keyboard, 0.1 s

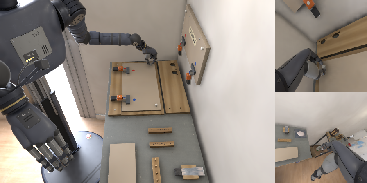R -220 481 272, 0 100 0, 77 0 -63, 96, tips 15 -12 123, 21 106 124, 4 106 125, -13 107 122, -28 104 102. L 81 884 1118, 0 100 0, -93 0 -37, 8, tips 15 -31 125, 16 -63 125, 7 -44 64, -10 -43 58, -21 -41 52. Base. Camera 1783, -1 72 69, 100 1 0

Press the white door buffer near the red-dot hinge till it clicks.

L> d3 r4 w2 z5 middle 0 1 5 ring 0 0 1 little 1 0 1
